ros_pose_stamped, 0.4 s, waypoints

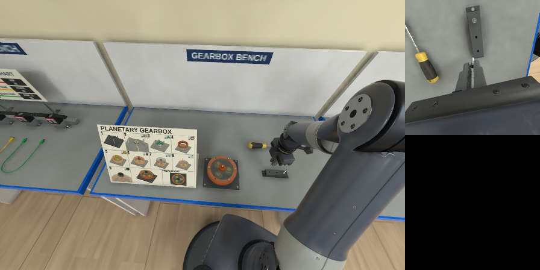R 461 69 106, 1 0 -100, -83 -55 -1, 8. Base. Camera 6 190 751, 53 30 -80, 49 -87 0
pose: {position: {x: 0.4605, y: 0.0686, z: 0.1055}, orientation: {x: -0.881, y: 0.474, z: -0.005, w: 0.001}}
gripper: {position: 0.0078}
base: {forward: 0.0000, left: 0.0000, turn_left: 0.000}

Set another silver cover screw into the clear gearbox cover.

pose: {position: {x: 0.4432, y: 0.1495, z: 0.1180}, orientation: {x: -0.965, y: 0.263, z: -0.003, w: 0.001}}
gripper: {position: 0.0000}
base: {forward: 0.0000, left: 0.0001, turn_left: 0.000}
